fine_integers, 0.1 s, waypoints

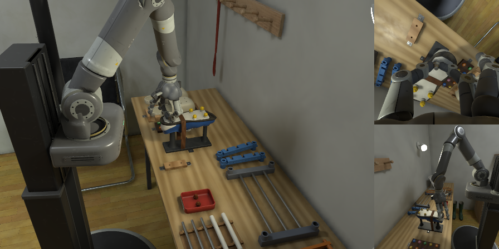R 342 316 192, 0 1 -100, -67 75 0, 10, tips 0 -18 175, 30 99 174, 0 15 177, -30 95 176. Base. Camera 305 -910 937, 8 84 -54, 100 -8 2
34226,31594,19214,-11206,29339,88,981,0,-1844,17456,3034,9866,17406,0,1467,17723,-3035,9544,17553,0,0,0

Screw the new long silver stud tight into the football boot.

34238,31469,19342,-10939,29436,57,0,0,-1938,17455,3034,9990,17391,0,1374,17726,-3034,9534,17542,-6,1,4
